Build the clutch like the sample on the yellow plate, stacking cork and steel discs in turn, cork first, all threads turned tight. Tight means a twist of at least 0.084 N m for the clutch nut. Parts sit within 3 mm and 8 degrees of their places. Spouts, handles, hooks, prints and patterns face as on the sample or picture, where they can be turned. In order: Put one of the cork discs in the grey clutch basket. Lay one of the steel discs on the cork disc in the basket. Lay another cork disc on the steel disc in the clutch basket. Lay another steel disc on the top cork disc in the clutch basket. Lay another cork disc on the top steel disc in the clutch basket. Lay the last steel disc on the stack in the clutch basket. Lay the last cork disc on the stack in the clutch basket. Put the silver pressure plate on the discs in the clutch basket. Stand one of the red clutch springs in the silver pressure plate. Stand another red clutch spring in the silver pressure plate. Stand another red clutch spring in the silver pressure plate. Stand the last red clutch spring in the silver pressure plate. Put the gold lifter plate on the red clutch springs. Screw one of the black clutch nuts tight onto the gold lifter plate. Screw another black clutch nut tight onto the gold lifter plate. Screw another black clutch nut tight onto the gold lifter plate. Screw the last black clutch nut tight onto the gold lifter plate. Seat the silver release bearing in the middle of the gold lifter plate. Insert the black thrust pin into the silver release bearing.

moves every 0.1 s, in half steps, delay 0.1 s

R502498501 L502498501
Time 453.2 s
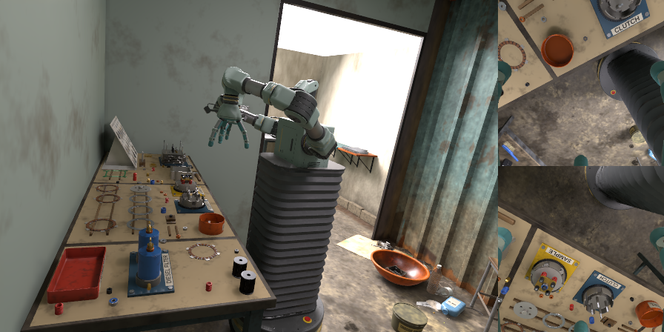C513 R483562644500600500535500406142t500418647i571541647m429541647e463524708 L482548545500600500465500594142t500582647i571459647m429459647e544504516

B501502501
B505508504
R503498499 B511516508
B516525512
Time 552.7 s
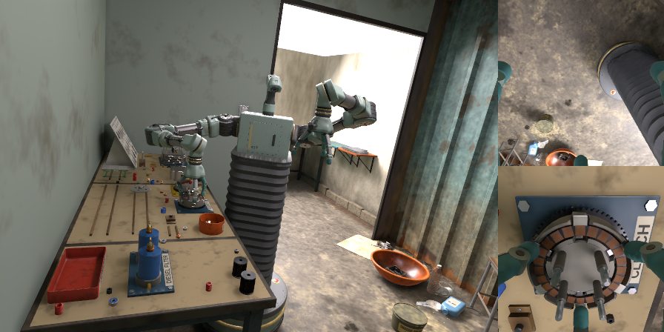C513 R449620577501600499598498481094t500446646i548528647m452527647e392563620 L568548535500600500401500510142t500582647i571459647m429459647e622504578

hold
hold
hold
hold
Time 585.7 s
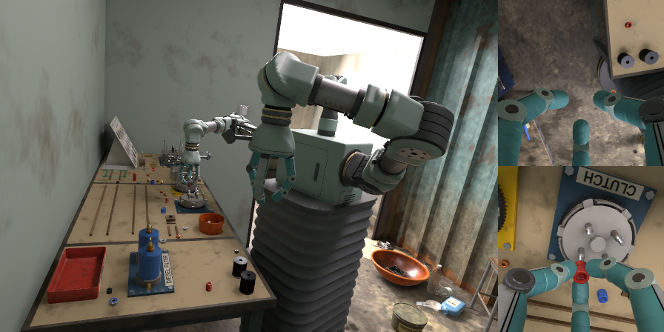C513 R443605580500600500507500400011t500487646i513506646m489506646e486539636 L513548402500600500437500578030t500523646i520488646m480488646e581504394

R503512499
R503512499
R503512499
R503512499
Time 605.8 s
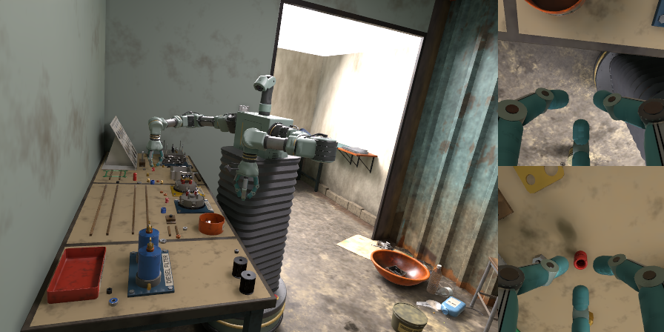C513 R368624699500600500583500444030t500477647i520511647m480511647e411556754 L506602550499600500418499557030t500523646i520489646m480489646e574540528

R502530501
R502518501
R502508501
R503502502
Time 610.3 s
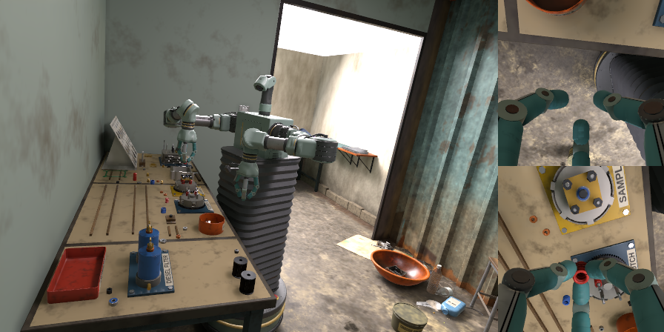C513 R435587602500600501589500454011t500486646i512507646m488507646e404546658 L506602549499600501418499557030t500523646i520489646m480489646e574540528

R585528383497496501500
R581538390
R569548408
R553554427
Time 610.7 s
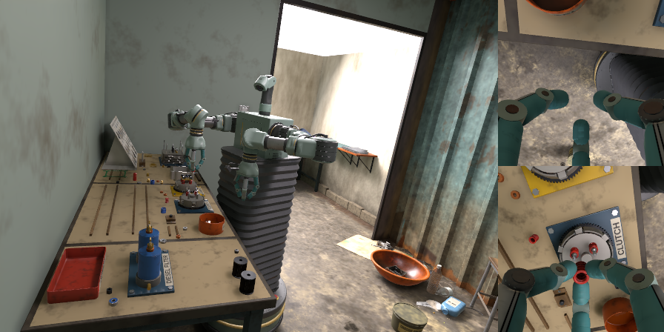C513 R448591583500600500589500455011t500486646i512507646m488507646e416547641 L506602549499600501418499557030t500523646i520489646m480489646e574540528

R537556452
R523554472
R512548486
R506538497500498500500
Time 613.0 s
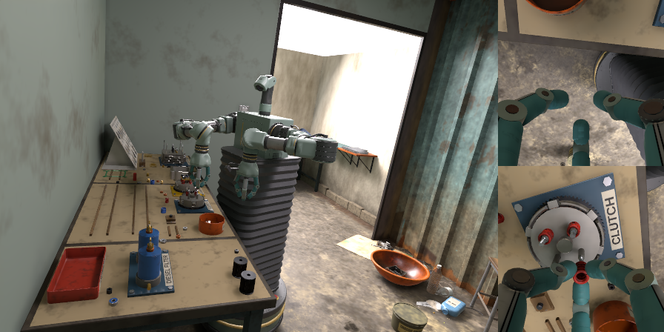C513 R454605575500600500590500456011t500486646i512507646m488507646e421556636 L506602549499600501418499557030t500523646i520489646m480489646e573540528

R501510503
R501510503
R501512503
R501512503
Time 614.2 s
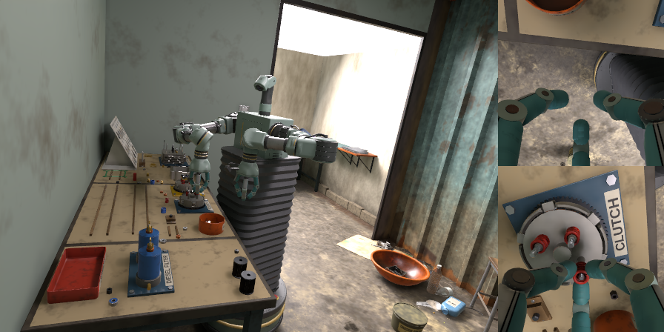C513 R454612575500600500590500456011t500486646i512507646m488507646e422561637 L506602549499600501418499557030t500523646i520489646m480489646e573540528

R501512503
R500512504
R500512504
R500512504e499502502
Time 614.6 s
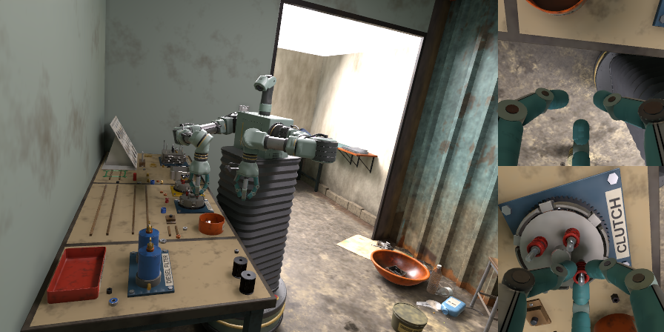C513 R455614575500600500590500456011t500487646i512507646m488507646e422562637 L506602549499600501418499557030t500523646i520489646m480489646e573540528

R500512504
R500512504
R500510504
R500496504
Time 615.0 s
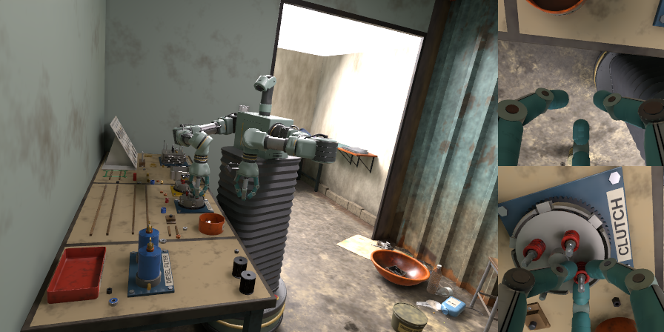C513 R455616575500600500590500456011t500487645i512507646m488507646e422562637 L506602549499600501418499557030t500523646i520489646m480489646e573540528

Ri490493494m508493496
hold
hold
hold
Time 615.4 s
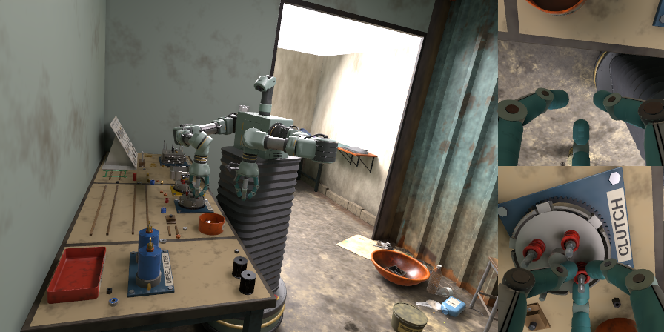C513 R455616575500600500590500456011t500487645i512507646m488507646e422562637 L506602549499600501418499557030t500523646i520489646m480489646e573540528

hold
Rt500505498i493494496m507496497
Rt500502499i498498499m502499499
Rt500499500i501500500m499500500
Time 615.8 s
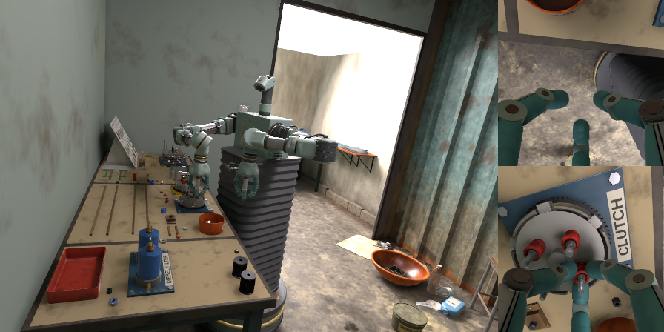C513 R455616575500600500590500456012t500487646i512508646m487507647e422562637 L506602549499600501418499557030t500523646i520489646m480489646e573540528

Rt500498500i502501500m498501500
Rt500496500i503501500m497501500
Rt500496500
Rt500496501i502501500m498501500
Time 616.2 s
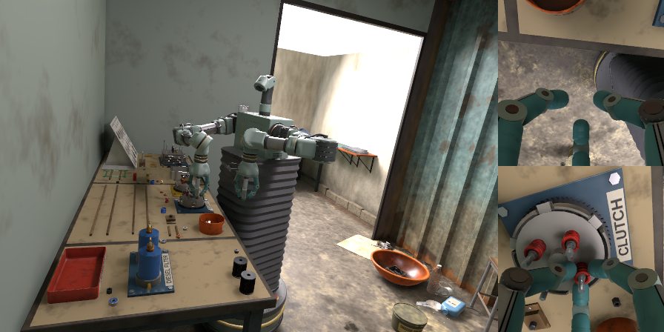C513 R454616575500600500590500456016t500486645i514509646m485508647e422562637 L506602549499600501418499557030t500523646i520489646m480489646e573540528

Rt500495501
hold
R501488503t500495502
R501476503t500495502
R501452503t500496502
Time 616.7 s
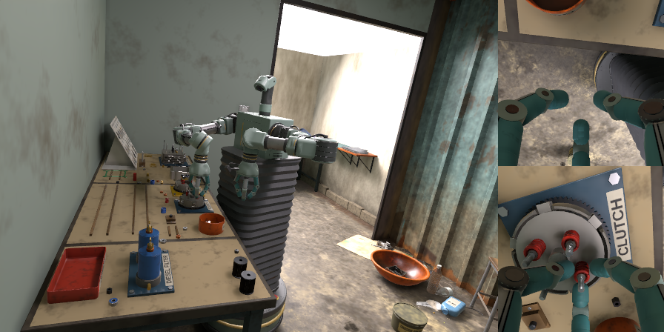C513 R454615575500600500590500456021t500481646i516510647m483509647e422561637 L506602549499600501418499557030t500523646i520489646m480489646e573540528

R500430504t500496500i504502500m496502500
R496412507t500489500i512506500m489507500
R487408515500502500500t500482500i518510500m483510500
R464418530500506500500m486509500
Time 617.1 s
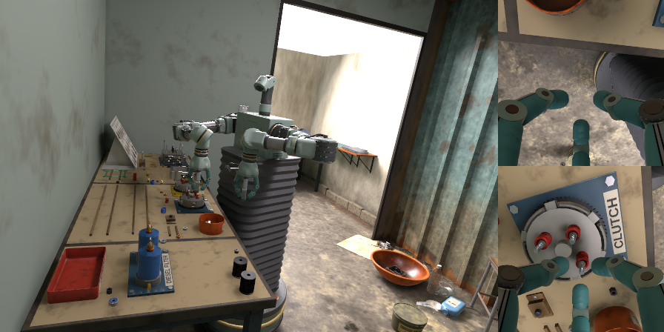C513 R454607575500600500590500456031t500476646i520512646m480511647e421556637 L506602549499600501418499557030t500523646i520489646m480489646e573540528

R440438549500510500500t500491500
R415468569498512499500
R401494580498514499500
R401512580500514500500
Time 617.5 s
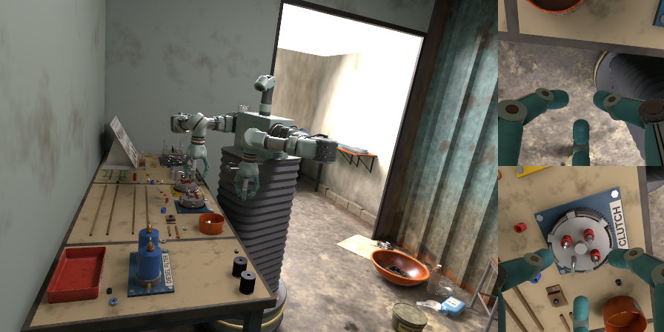C513 R445596582500600500588500452063t500461647i534520647m466520647e412549646 L506602549499600501418499557030t500523646i520489646m480489646e573540528

R415522571500512500500
R437522554502510501500e466524559
R458518538
R476510521
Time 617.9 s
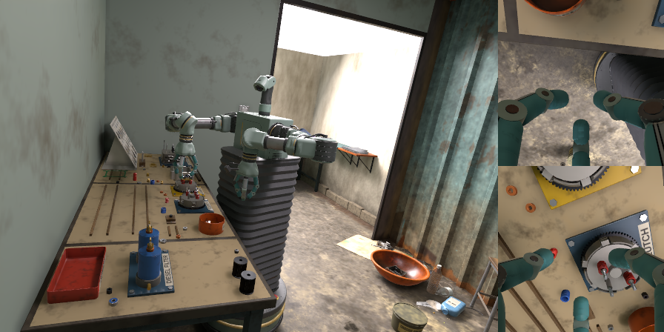C513 R432600592500600500584500446063t500460647i534520647m466520647e405552657 L506602550499600501418499557030t500523646i520489646m480489646e574540528

R489504512500502500500
R496500507 L501498503
hold
hold
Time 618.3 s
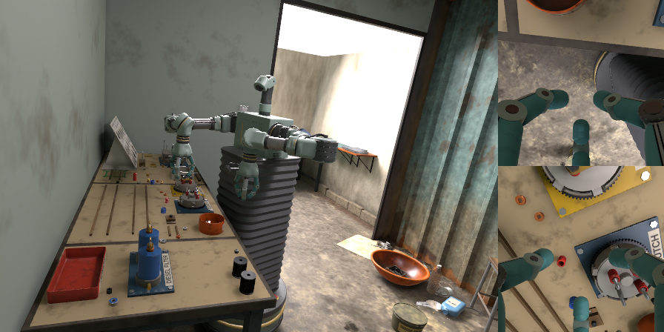C513 R430601594500600500584500445063t500460647i534520647m466520647e404552659 L507602549499600501418499557030t500523646i520489646m480489646e574540528

hold
B500499499
B500492493
B501480481
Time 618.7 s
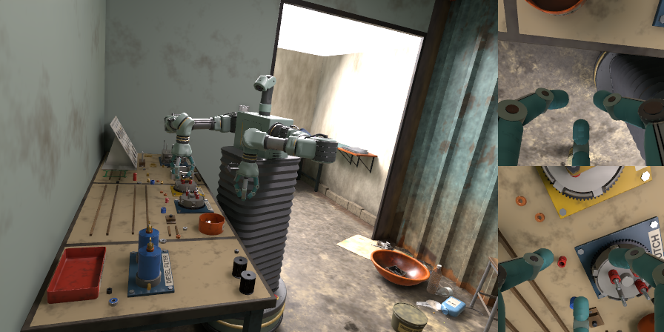C513 R429601595500600500583500445063t500460647i534520647m466520647e403552660 L506602550499600501418499558030t500523646i520489646m480489646e572540528

B502465466
B502452453
B501442444
B501436439
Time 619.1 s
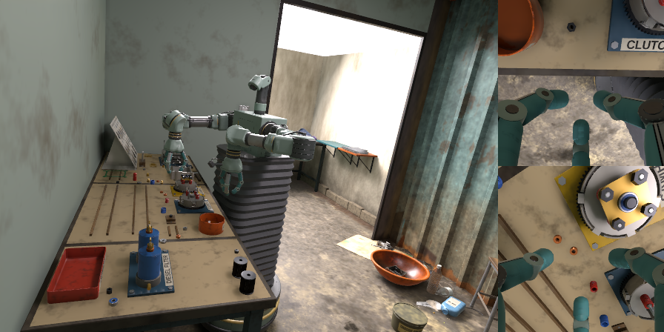C513 R409601621500600500576500435063t500460647i534520647m466520647e392553690 L480602567499600501426499567030t500523646i520489646m480489646e543540537

B501436439
B501440442
B500447449
B500458459
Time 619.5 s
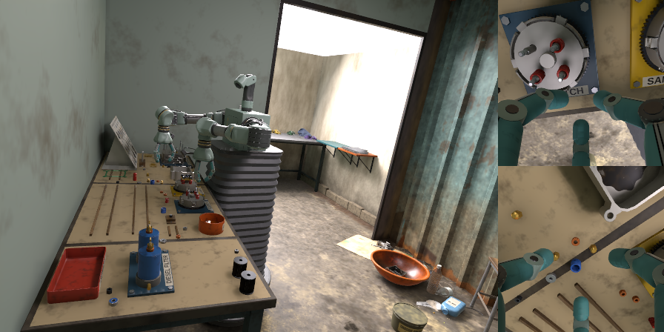C513 R389601661500600499564499424063t500460647i534520647m466520647e383552730 L449602597500600500438500578030t500523646i520489646m480489646e508540556

B501472472
B501487486
hold
hold
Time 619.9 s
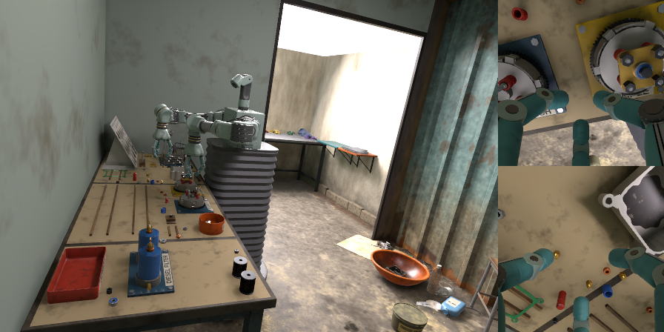C513 R384601674500600499560499420063t500460647i534520647m466520647e382552743 L441602607500600500442500582030t500523646i520489646m480489646e498540563

hold
hold
hold
hold
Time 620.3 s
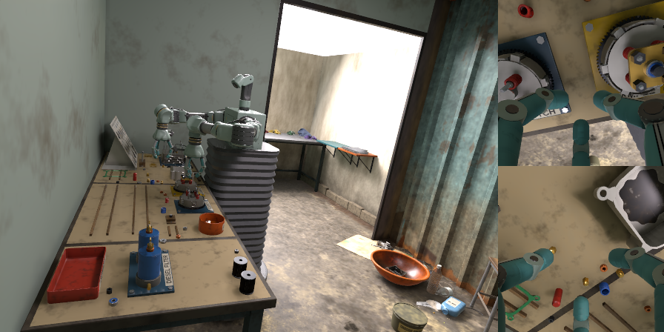C513 R384601673500600500560500420063t500460647i534520647m466520647e382552743 L442602605499600501442499581030t500523646i520489646m480489646e497540562

hold
hold
hold
hold
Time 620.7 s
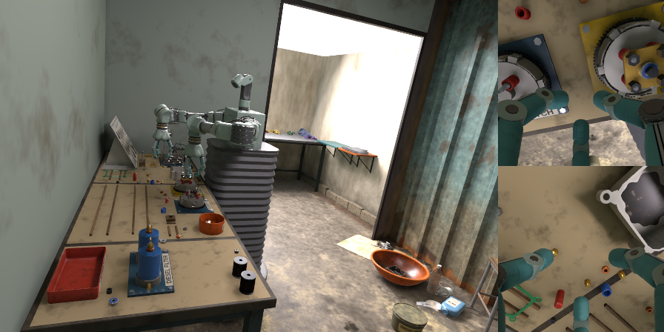C513 R384601673500600500560500420063t500460647i534520647m466520647e382552743 L441602606499600501442499581030t500523646i520489646m480489646e497540562

hold
hold
hold
L498494499500498500500
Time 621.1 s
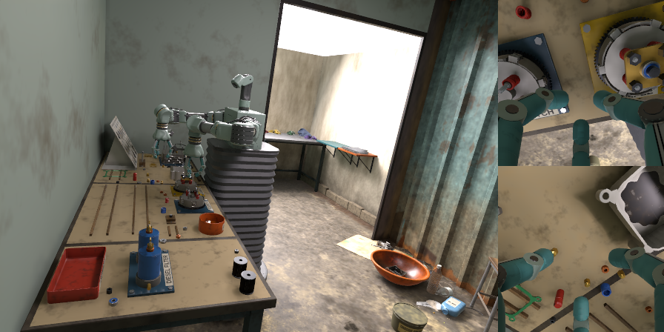C513 R384601673500600500560500420063t500460647i534520647m466520647e382552743 L441602606500600501442499581030t500523646i520489646m480489646e497540562

L495492493500494500500
L487494483500484500500
L475498474500476500500
L465508464500468500500
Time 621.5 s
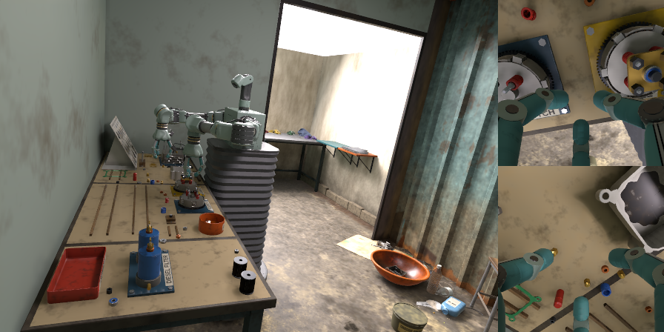C513 R384601673500600500560500420063t500460647i534520647m466520647e382552743 L440602603500600501437499578030t500523646i520489646m480489646e497540562

L458518457498462499500
L453526453498458499500
L451530449498454499500
L452532447497454501500
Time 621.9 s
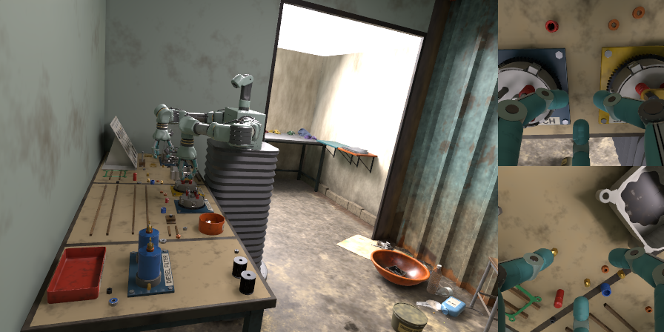C513 R384601673500600500560500420063t500460647i534520647m466520647e382552743 L433605596500600501422500563030t500523646i520489646m480489646e495542563

L452536447499454502500
L451538449499454502500
L453542450500456500500
L459542456498460499500
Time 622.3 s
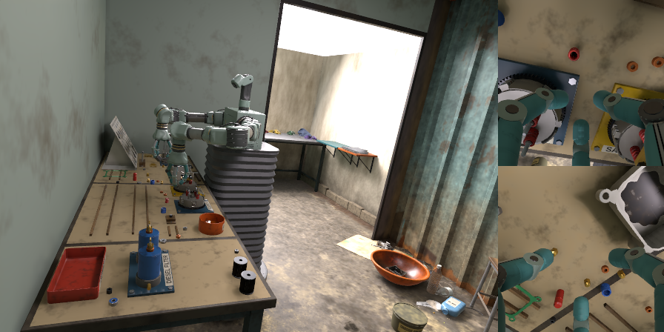C513 R384601673500600500560500420063t500460647i534520647m466520647e382552743 L425612587500600501409500541030t500523646i520489646m480489646e491545563

L465540461498466499500
L475532474497476501500
L484526484499484502500
hold
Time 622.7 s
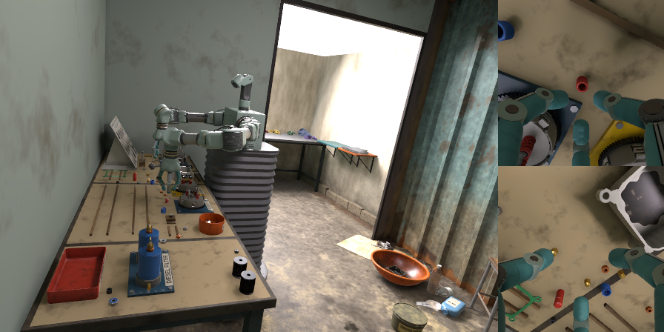C513 R384601673500600500560500420063t500460647i534520647m466520647e382552743 L420617582501600500404501527030t500523646i520489646m480489646e488547564

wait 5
L502496504
L501496505
hold
hold
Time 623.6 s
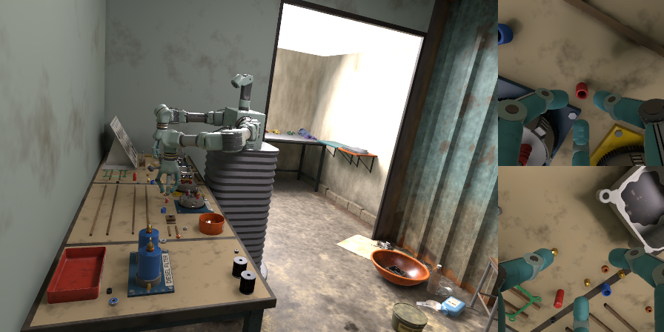C513 R384601673500600500560500420063t500460647i534520647m466520647e382552743 L419619582500600500403500525030t500523646i520489646m480489646e487548564

hold
hold
L501500503500496500500
L502504504500490500500
L502514504500482500500
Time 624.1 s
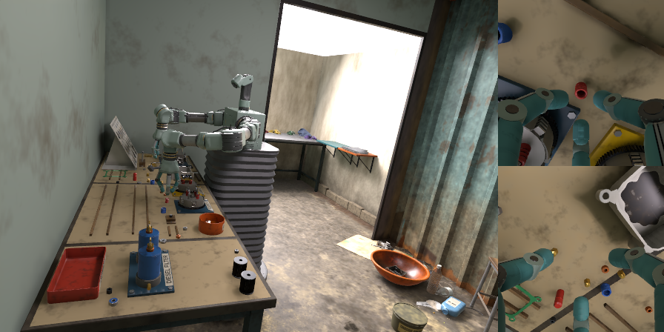C513 R384601673500600500560500420063t500460647i534520647m466520647e382552743 L419619582500600500403500524030t500523646i520489646m480489646e487548564

L502522504498474499500
L502532504498474499500
L501538505500478500500
L501536503499486502500
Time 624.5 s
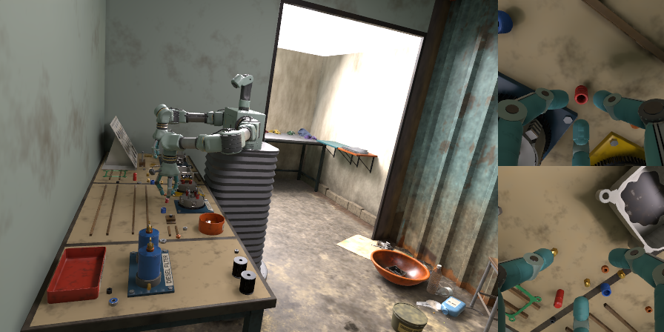C513 R384601673500600500560500420063t500460647i534520647m466520647e382552743 L419623582501600500401501512030t500523646i520489646m480489646e486550564

L501530503
L501518503
hold
hold
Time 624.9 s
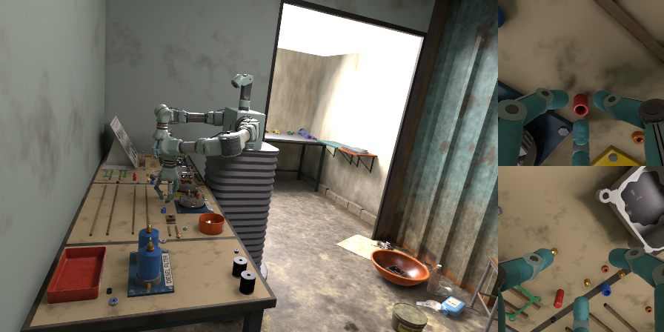C513 R384601673500600500560500420063t500460647i534520647m466520647e382552743 L419628582500600500400500508030t500523646i520489646m480489646e486553564

Lt500497500i497502500m503502500
Lt500489500i490506500m510506500
hold
Lt500498500i497502499m503502499
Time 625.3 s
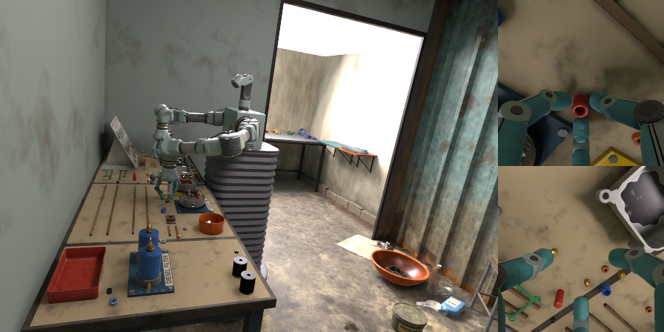C513 R384601673500600500560500420063t500460647i534520647m466520647e382552743 L419628582500600500400500508014t500515646i513492647m487493647e486553564

Lt500496498i493504496m507504496
Lt500492496i489506494m511506494
hold
Lm509505495
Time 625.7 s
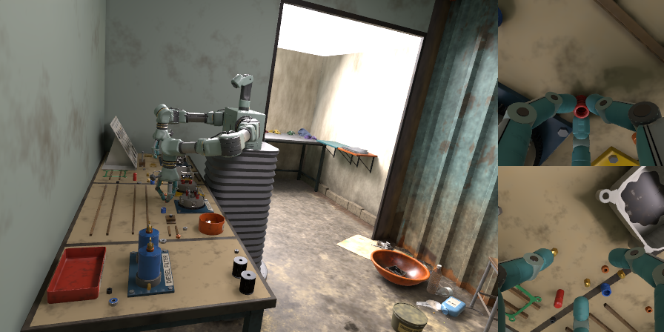C513 R384601673500600500560500420063t500460647i534520647m466520647e382552743 L419628582500600500400500508011t500514646i512493646m488493646e486553564

hold
Li491506495
hold
hold
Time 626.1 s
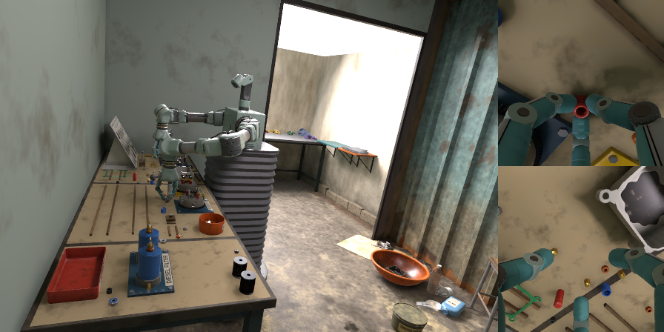C513 R384601673500600500560500420063t500460647i534520647m466520647e382552743 L419628582500600500400500508011t500514646i512493646m489493646e486553564

L502488501
L502476501
L502454504
L503434502
